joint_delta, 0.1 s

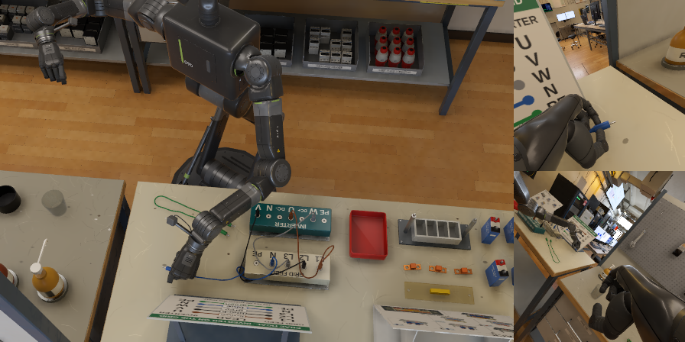R joints -14 67 37 113 118 -71 -43, 358 -353 252, 24 35 -91, 52 74 42, 10, tips 18 29 106, 17 65 108, 6 43 74, -10 40 66, -22 39 60. L joints 37 32 -20 76 39 -60 38, 621 302 37, 14 -40 -91, -94 -35 0, 1, tips 18 -34 106, 19 -57 108, 7 -45 62, -10 -43 55, -22 -42 50. Torso joints 369. Base. Camera 1025 894 1716, -44 -30 -85, -57 82 1

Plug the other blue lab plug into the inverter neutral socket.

Rt500500500i500500500m500500500r500500499l500500500 L499505502508503494501499t501493497i501507496m500500501r500499500l501500500 B500500500
